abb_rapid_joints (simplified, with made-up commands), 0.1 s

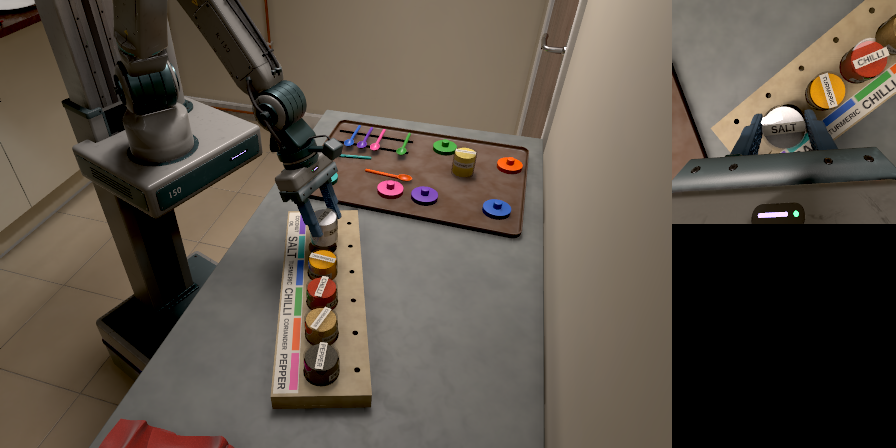R joints 21 24 19 119 -15 17 6, 573 -27 92, 38 3 -92, 7 -100 -1, 51. Torso joints 505. Base. Camera 1032 -591 679, -47 61 -63, 80 61 -1
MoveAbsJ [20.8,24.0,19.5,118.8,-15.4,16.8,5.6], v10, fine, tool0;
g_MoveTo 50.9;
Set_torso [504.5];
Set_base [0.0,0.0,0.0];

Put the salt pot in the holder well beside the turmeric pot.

MoveAbsJ [21.3,24.2,19.5,119.0,-15.4,16.5,5.1], v50, fine, tool0;
g_MoveTo 40.9;
